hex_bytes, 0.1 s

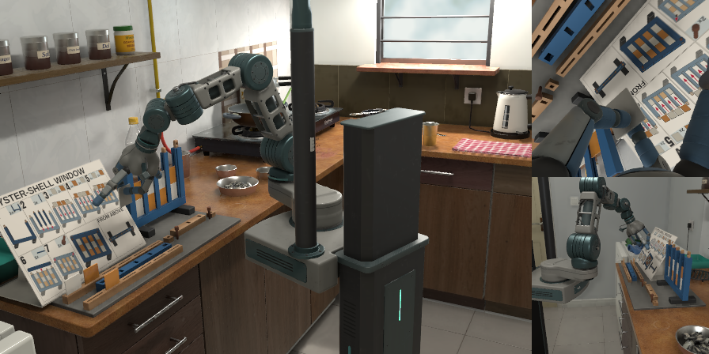R -402 520 1561, -44 86 24, -76 -50 41, 0, tips 0 5 148, 126 0 136, 0 19 158, -127 0 135. Base. Camera 1548, -1 30 95, 100 4 0

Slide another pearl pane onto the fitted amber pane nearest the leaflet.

7008867A4800800800FFF800800800800800800800800800800800800800800800
